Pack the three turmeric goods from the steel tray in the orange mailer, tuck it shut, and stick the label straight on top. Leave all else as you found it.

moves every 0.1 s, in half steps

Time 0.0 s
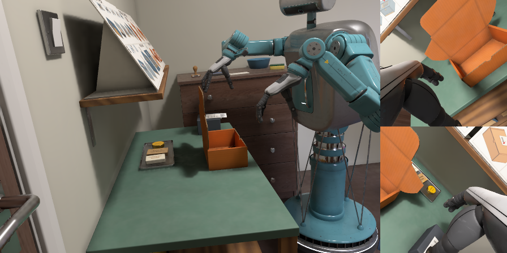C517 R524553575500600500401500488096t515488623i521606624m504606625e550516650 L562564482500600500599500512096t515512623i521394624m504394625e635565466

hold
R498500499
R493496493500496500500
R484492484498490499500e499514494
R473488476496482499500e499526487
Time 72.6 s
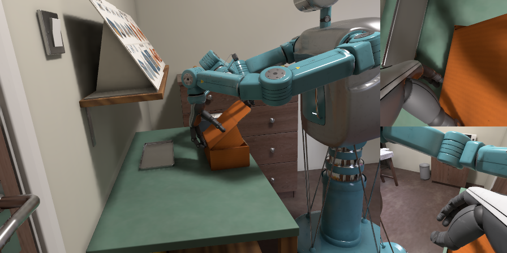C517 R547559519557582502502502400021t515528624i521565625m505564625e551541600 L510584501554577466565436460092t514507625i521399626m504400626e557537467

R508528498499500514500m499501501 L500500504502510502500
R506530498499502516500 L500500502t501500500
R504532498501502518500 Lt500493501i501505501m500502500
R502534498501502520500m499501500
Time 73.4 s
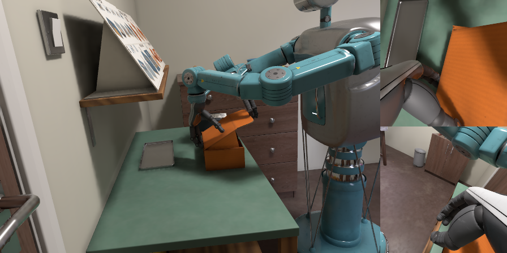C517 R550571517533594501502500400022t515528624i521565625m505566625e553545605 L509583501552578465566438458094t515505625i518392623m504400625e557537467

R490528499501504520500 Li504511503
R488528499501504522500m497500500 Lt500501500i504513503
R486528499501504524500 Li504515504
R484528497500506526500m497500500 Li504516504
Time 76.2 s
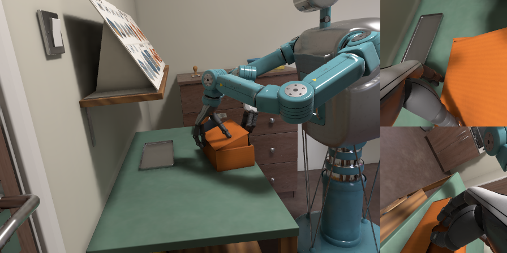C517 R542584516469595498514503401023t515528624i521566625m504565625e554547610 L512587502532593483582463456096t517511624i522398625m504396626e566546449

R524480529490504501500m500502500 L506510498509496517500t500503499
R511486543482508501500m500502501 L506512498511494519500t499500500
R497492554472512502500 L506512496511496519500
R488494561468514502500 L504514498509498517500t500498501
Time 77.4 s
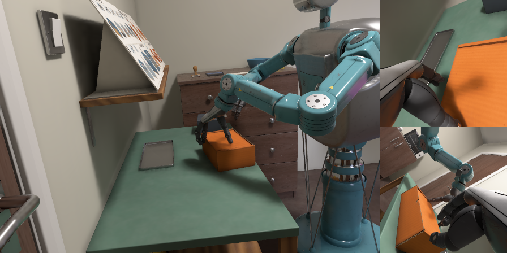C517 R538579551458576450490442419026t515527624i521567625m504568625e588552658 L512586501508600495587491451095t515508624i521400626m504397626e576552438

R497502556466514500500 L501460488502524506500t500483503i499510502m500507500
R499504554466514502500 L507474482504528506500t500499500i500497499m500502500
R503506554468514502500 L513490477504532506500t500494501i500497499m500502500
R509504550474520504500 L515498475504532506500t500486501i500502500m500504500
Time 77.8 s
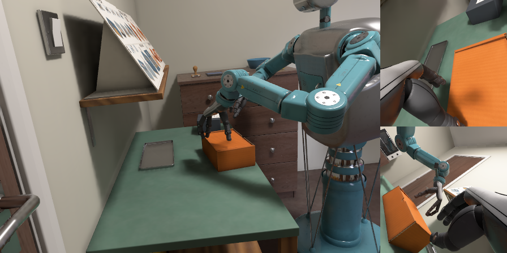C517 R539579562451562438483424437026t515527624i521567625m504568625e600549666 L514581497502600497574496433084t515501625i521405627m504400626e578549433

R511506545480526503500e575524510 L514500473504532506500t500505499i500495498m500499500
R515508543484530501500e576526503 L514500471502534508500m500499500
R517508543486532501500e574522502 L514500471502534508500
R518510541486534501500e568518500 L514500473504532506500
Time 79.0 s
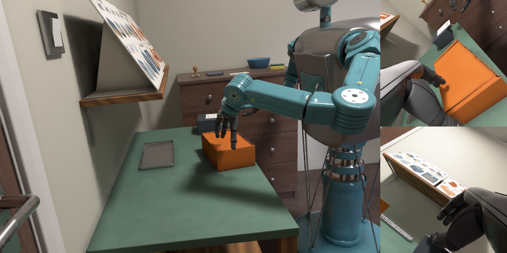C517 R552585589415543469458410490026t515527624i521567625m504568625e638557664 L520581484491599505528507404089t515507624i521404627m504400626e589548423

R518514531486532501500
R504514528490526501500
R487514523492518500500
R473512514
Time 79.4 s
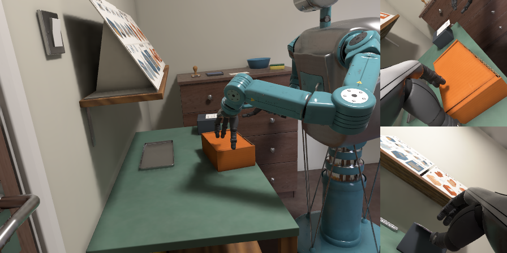C517 R552587595411541481458409503026t515527624i521567625m504568625e644562659 L520581484491599505528507404089t515507624i521404627m504400626e589548423

R466510506
R476506501
hold
hold
hold
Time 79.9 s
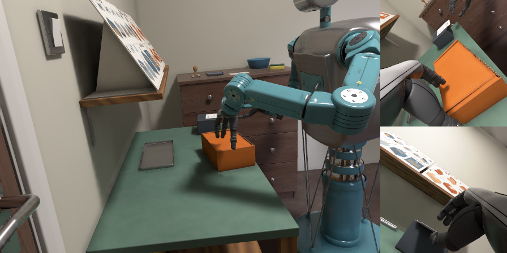C517 R548588596411541481458409503026t515527624i521567625m504568625e642565657 L520581484491599505528507404089t515507624i521404627m504400626e589548423

R484502501t500502500i500499500m500499500
R468504504t500506499i500496499m500498499
R456504505t500502500i500499500m500499500e474516496
R452502503t500499500e472518494 Le500494496
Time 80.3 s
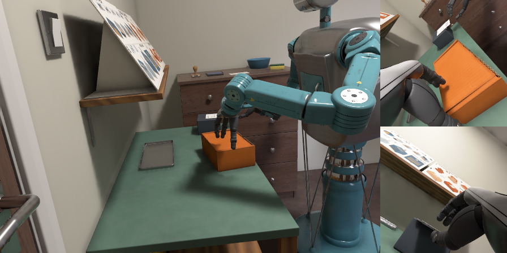C517 R542589596411541481458409503020t515530624i521565625m504566625e639567657 L520581484491600505528507404089t515507624i521404627m504400626e589548423

R458502503e477516491
R468500502e484512493
R474500502e486508495
R476500503
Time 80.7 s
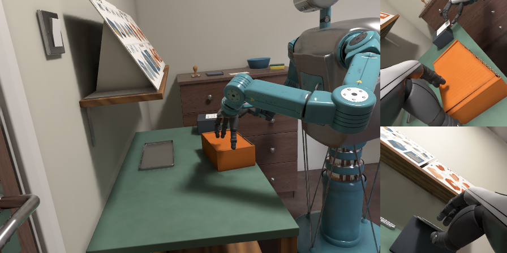C517 R534589597411541481458409503023t515528624i521566625m504567625e635570655 L520581484491600505528507404089t515507624i521404627m504400626e589547422

R486500501
hold
R500500500
Rt500502500i500498500m500497500
Rt500504500i500496500m500495500
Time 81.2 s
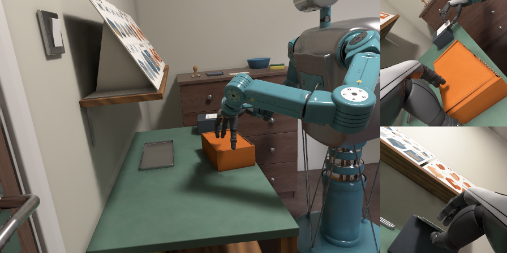C517 R533589597411541481458409503023t515528624i521566625m504566625e634570655 L520581484491600505528507404090t515507624i521404627m504400626e589547422

Ri500496500m500495500
Rt500504500i500496500m500495500
Rt500503500i500496500m500495500
Rt500503500i500496500m500495500
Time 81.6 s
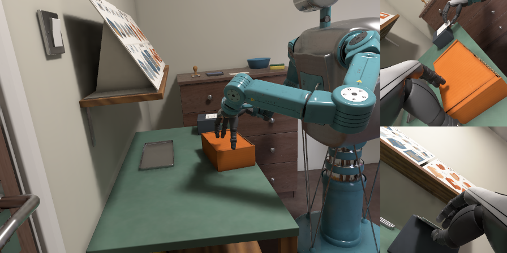C517 R533589597411541481458409503013t515532624i521561625m504560626e634570655 L520581484491600505528507404090t515507624i521404627m504400626e589547422

Rt500503500i500495500m500495500
Rt500504500i500495500m500494500
Rt500504500i500495500m500494500
Rt500504500i500495500m500499499
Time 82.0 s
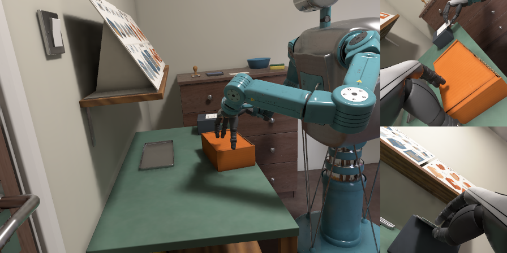C517 R533589597411541481458409503003t515536624i521555625m504554626e634570655 L520581484491599505528507404090t515507624i521404627m504400626e589547422

Rt500502500i500495500
Rt500504499i500498499m501496498
Rt501508497i499496497m501494498
Rt501512496i499494497m500493498
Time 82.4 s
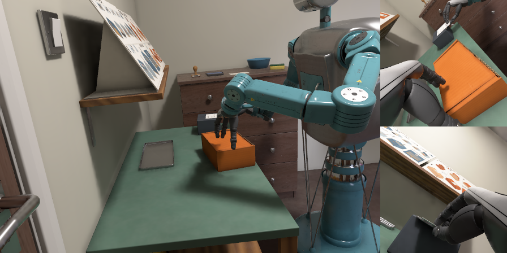C517 R533589597411541481458409503000t515538624i521552625m504554626e634570655 L520581484491599505528507404090t515507624i521404627m504400626e589547422

Rt501511496i499494497
R506494500m500493497
R512486499
R520476499
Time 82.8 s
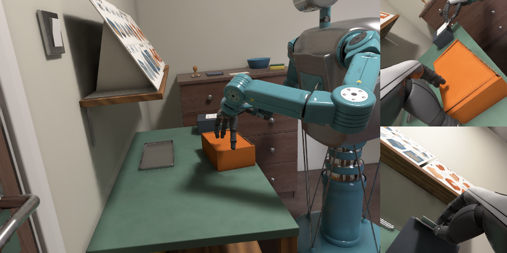C517 R533588597411541481458409503000t515540623i520551624m504552625e634570655 L520581484491600505528507404090t515507624i521404627m504400626e589547422

R526466498i500494498
R526456498
R530450498
R530452498
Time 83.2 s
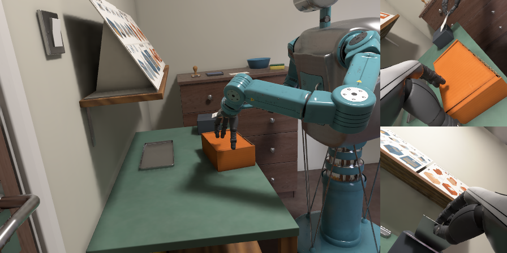C517 R539579596411541481457410503000t516540623i521551625m504551625e638564659 L520581484491599505528507404090t515507624i521404627m504400626e589547422

R524462499
R512478497
hold
hold
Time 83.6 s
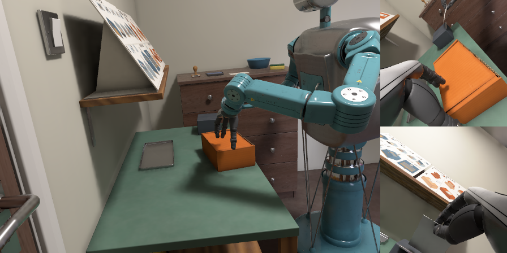C517 R543573596411541481457410503000t516540623i521551625m504551625e639561661 L520581484491600505528507404090t515507624i521404627m504400626e589547422

hold
R501498478500498500500
R501494452500496500500
R500492426500492500500
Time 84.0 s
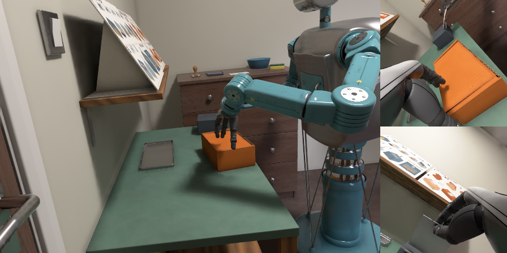C517 R543573591411541480457410503000t516540623i521551625m504551625e639565658 L520581484491600505528507404090t515507624i521404627m504400626e589547422

R500490406500490500500
R500488396500488500500
R497488392500488500500e471566424
R491492390500488500500
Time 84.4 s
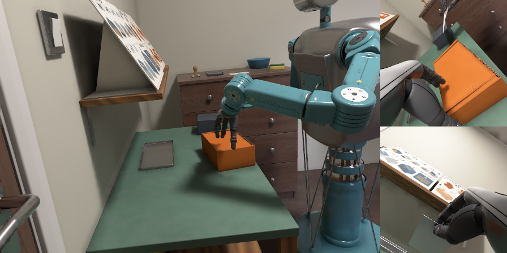C517 R542571569413541474458409500000t516540623i521551625m504551625e636581642 L520581484491600505528507404090t515507624i521404627m504400626e589547422

R487494391500486500500
R483496391500486500500
R481498391500488500500
R476502393500488500500
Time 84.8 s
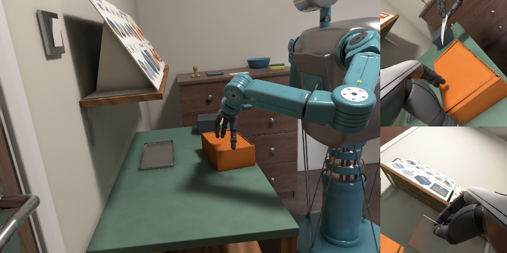C517 R539569545415541466458409496000t516540623i521551625m504551625e627591623 L520581484491600505528507404090t515507624i521403627m504400626e589547422

R472504396500488500500t500509497m500497499
R470506398500488498500
R472506402500490498500
R477504417500492500500
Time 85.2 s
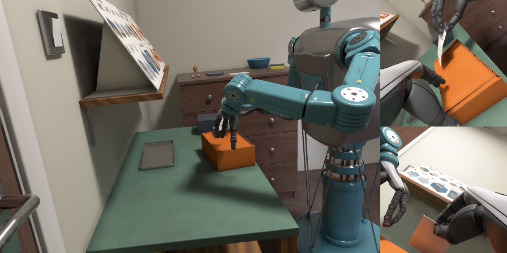C517 R532570523418541460459409493000t516540623i521551625m504551625e616594606 L520581484491600505528507404090t515507624i521403627m504400626e589547422

R482504441500492500500
R490504469
hold
hold
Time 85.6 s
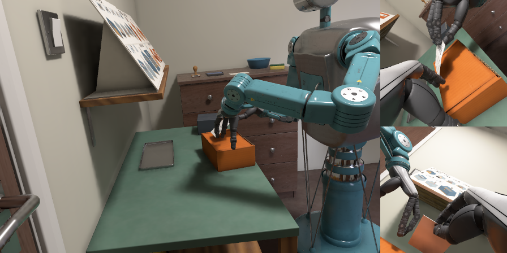C517 R530570515419540457459409492000t516540623i521551625m504551625e612594600 L520581484491600505528507404090t515507624i521403627m504400626e589547422

hold
hold
hold
R498502502
hold
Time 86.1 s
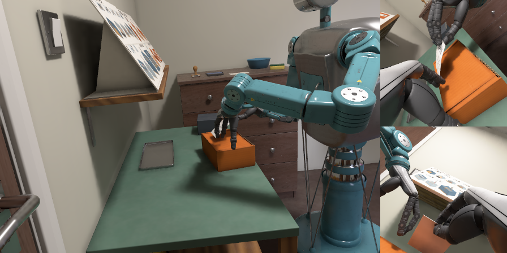C517 R530571515419541457459409492000t516540623i521551625m504551625e612594600 L520581484491600505528507404090t515507624i521403627m504400626e589547422

hold
hold
R500514500
R500526500
R502532500
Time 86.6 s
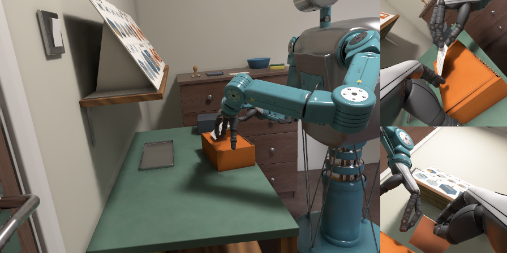C517 R530573515419541457459409492000t516540623i521551625m504551625e613594600 L520581484491600505528507404090t515507624i521403627m504400626e589547422

R504532500
R504528502
R504526502
R506524502
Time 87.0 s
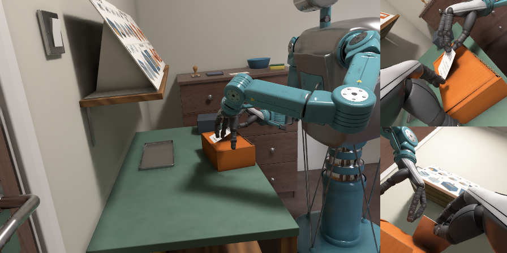C517 R531579515419540457459409492000t516540623i521551625m504551625e614594602 L520581484491600505528507404090t515507624i521403627m504400626e589547422

R506524500
R506520500t499510496
R504516502
R502510502
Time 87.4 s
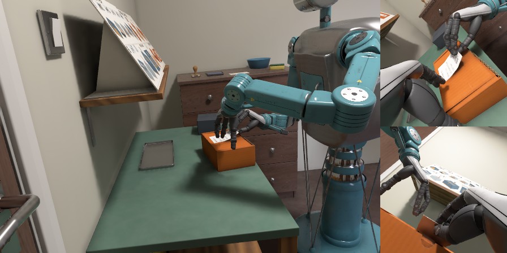C517 R532584516419541457459409492000t515540623i521551625m504551625e615594603 L520581484491600505528507404090t515507624i521403627m504400626e589547422

R500504500
hold
hold
hold
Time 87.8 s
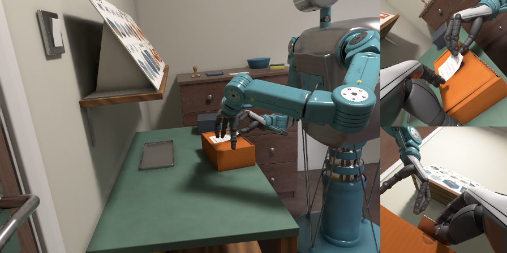C517 R532584516419541457459409492000t515540623i521551625m504551625e615594603 L520581484491600505528507404090t515507624i521403627m504400626e589547422

hold
R500498498
hold
hold
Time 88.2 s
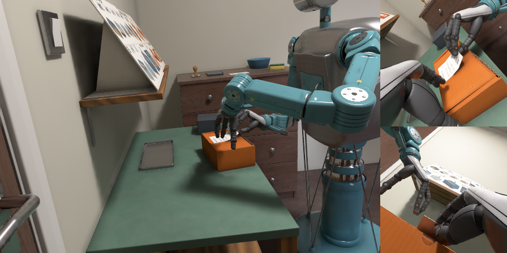C517 R532584515419541457459409492000t515540623i521551625m504551625e615594603 L520581484491600505528507404090t515507624i521403627m504400626e589547422

hold
L501504510500494500500t500505499i500492498m500495500
L503506520500488500500
L506508530500482500500
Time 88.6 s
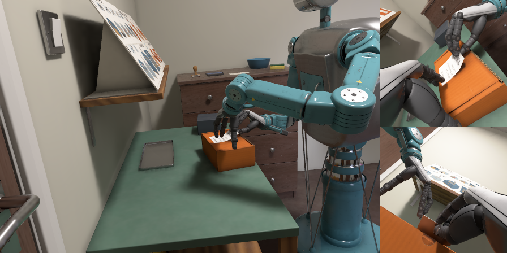C517 R532584515419541457459409492000t515540623i521551625m504551625e615594603 L521582487491600504534507406096t515511623i521398625m504396626e589547423

L506512534500478500500
L506520530500484500500
L503524522500492500500
L499524512
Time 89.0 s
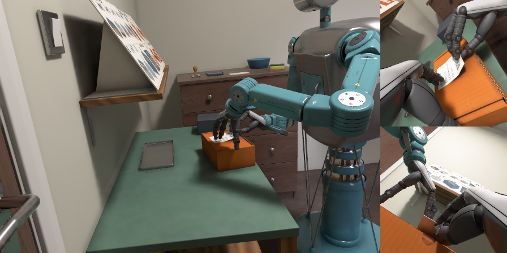C517 R532584515419541457459409492000t515540623i521551625m504551625e615594603 L522586493491600503543507410096t515512623i521397625m504395626e589550424

L498522504
L500520500
Rt500507498i499495498 L500520500m500499500
R500498500t500502499i500498499m500499499
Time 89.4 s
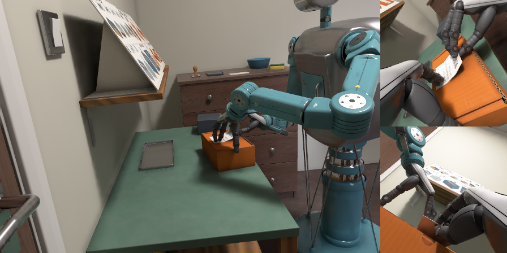C517 R532584515419540457459409492000t515540623i521551625m504551625e615594603 L521588493489599505543509410096t515512623i521397625m504395625e590551424

Rt500499500i500501500m500501500 Li500498499
R500498500t500499500i500502500 L502516498
R500496500t500498500i500503500m500502500 Li501497499
Rt500498500i500503500m500503500
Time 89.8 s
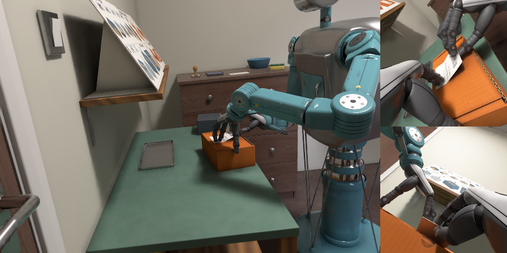C517 R532583515419541457459409492001t515537624i521553624m503553625e615594602 L521588493489599505543510410096t515512623i521397625m504395625e590551424

R502500502t500496500i500504500m500505500 Li501496499m499498501
Li500497499
R502500502t501498499m500502500
R504500502t501499499 Li500501500
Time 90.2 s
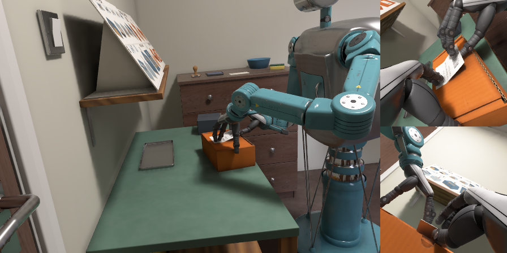C517 R532583515419540457459409492009t515533624i521557625m503557625e615594603 L521588493489599506543510410096t515512623i521394624m504395625e590551424

hold
R506498502t501501499
Rt501502499 Lm499498502
R506500502t501503499
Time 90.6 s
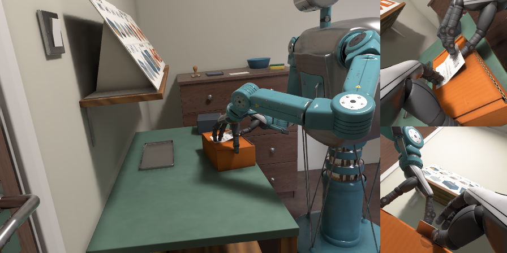C517 R533583516419540457459409492010t515532623i521557625m503557625e615594603 L521588493489599506543510410096t515512623i522395624m504392625e590551424

Lm499502502
Rt501503499
R506500502t501503499 Lm499503501
Rt500503499
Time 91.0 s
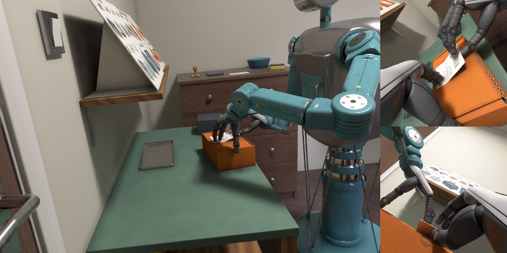C517 R533583516419540457459409492009t515533623i521557625m503557625e616594603 L521588493489599506543510410096t515512623i522395624m504392625e590551424

R506500500
Rt500504500 Lm500504501
hold
Rt501503500
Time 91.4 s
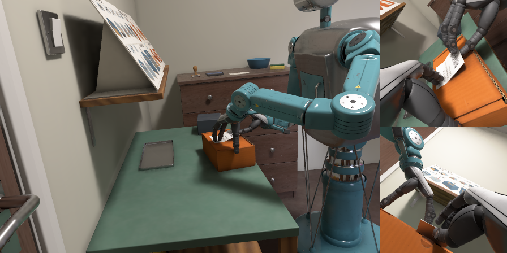C517 R534583516419540457459409492006t515536623i521557625m503557625e616594603 L521588493489599506543510410096t515512623i522395624m504393625e590551424

Lm500505502
hold
Rt501500500 Lm500506502
R502500502
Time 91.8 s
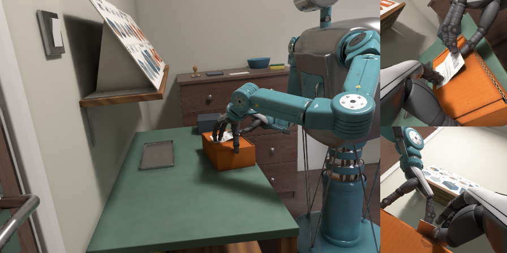C517 R534583516419540457459409492006t515536623i521557625m503557625e616594603 L521588493489599506543510410096t515512623i522395624m504393625e590551424

hold
Rt500499500 Lm500507501
R500502500i500502500m500504500
R500502500t499499501i500503501
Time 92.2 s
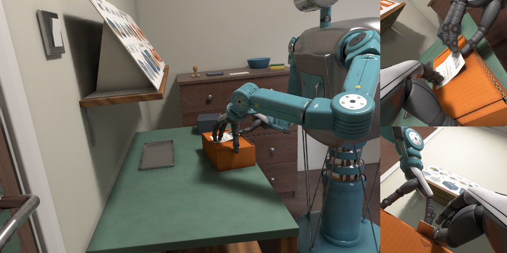C517 R535583516419541457459409492008t515535623i521558625m503559625e617594603 L521588493489599506543510410096t515512623i522395624m504393625e590551424

Rt500499501 Lm500507502
R500500500t500499501
R500500500i500501500m501500500 Lm500508502
Rt500499500
